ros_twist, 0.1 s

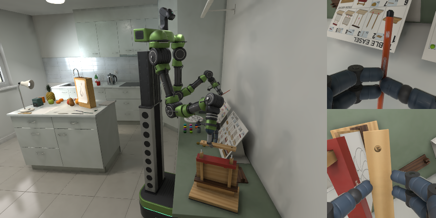R 490 -493 1121, 8 19 -98, 16 97 20, 22, tips 0 -20 145, 12 20 147, -12 20 147. L 468 300 1194, 58 -43 -69, 10 88 -47, 0, tips 0 7 128, 12 -7 130, -12 -7 130. Base. Camera 583 -1400 1618, -36 88 -32, 93 37 -3

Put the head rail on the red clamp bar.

right_twist: {linear: {x: 0.011, y: -0.102, z: 0.067}, angular: {x: 0.05, y: 0.08, z: 0.27}}
right_gripper: {position: 0.008}
right_thumb: {thumb_x: 0.000, thumb_y: 0.000, thumb_z: 0.000}
right_index: {index_x: 0.000, index_y: 0.000, index_z: 0.000}
right_middle: {middle_x: 0.000, middle_y: 0.000, middle_z: 0.000}
left_twist: {linear: {x: 0.000, y: -0.003, z: 0.001}, angular: {x: 0.00, y: 0.00, z: 0.00}}
left_gripper: {position: 0.000}
left_thumb: {thumb_x: 0.000, thumb_y: 0.000, thumb_z: 0.000}
left_index: {index_x: 0.000, index_y: 0.000, index_z: 0.000}
left_middle: {middle_x: 0.000, middle_y: 0.000, middle_z: 0.000}
cmd_vel: {linear: {x: 0.000, y: 0.000}, angular: {z: 0.00}}
